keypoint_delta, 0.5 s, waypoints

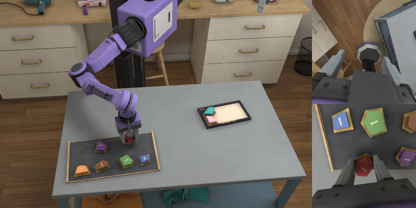R -110 1017 803, -1 100 0, -94 -1 -34, 46. L 524 738 1397, 0 100 0, -51 0 -86, 94. Base. Camera 1078, 0 71 70, 100 0 0

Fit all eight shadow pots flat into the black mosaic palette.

R705496573482500518519501482 L501500500499500500499501500 B500500500
